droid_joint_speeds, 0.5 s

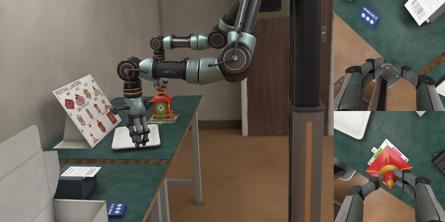R joints 28 18 63 15 -90 38, 560 -397 176, 3 -3 -100, 69 -72 4, 18, tips 0 -18 145, 12 16 146, -12 17 146. L joints 8 27 87 26 -95 131, 458 401 173, 0 0 -100, 68 -74 0, 26, tips 0 22 146, 12 -20 146, -12 -20 146. Torso joints 917. Base. Camera 93 1531 583, 22 -94 -26, -98 -20 -7

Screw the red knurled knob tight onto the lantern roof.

[0.10, -0.03, -0.14, -0.08, -0.04, 2.05, 0.97, 0.000, 0.000, 0.000, 0.000, 0.000, 0.000, 0.000, 0.000, 0.000, 0.00, 0.00, 0.00, 0.00, 0.00, 0.00, 0.79, 0.000, 0.000, 0.000, 0.000, 0.000, 0.000, 0.000, 0.000, 0.000, 0.000, 0.000, 0.000, 0.000]
